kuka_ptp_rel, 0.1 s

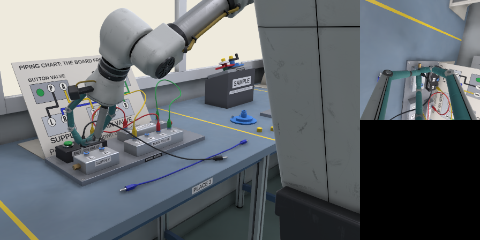R joints 99 34 -126 120 41 -58 125, 618 -49 915, 53 10 -84, 82 -32 48, 1, tips 0 -4 194, 9 1 197, -9 1 197. Torso joints 394. Base. Camera -70 268 1187, 71 -64 -29, -67 -75 1

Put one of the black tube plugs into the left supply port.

PTP_REL {A1 -1.50, A2 0.62, A3 0.42, A4 -0.07, A5 -3.41, A6 -1.15, A7 -2.44}
GRIP(14.8)
